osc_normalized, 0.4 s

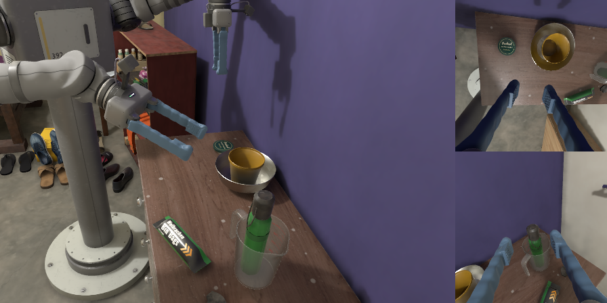R 764 -93 342, 85 40 -34, 43 -90 -1, 66. L 534 241 355, 14 -4 -99, 81 -57 14, 42. Camera 1138 -456 673, -51 66 -56, 75 66 9

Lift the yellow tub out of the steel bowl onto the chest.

[-0.083, -0.040, 0.020, 0.000, 0.000, 0.000, -0.07, 0.229, -0.023, -0.553, -0.061, -0.064, 0.421, 0.32]
